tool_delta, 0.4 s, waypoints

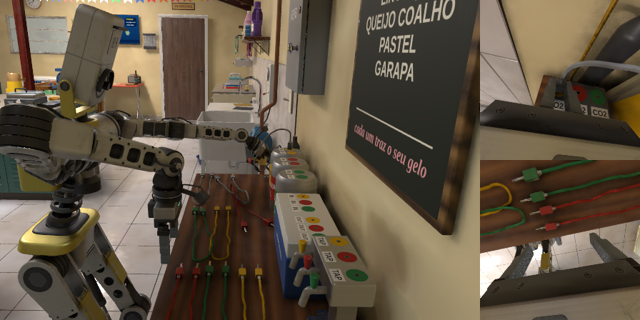R -158 451 793, 0 100 0, 1 0 -100, 110. L 187 470 1594, 85 53 2, 2 0 -100, 17. Base. Camera 553, 1 28 96, 100 -2 0

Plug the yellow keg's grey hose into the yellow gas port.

R502498499500500500500 L504500496499501500483 B500500500
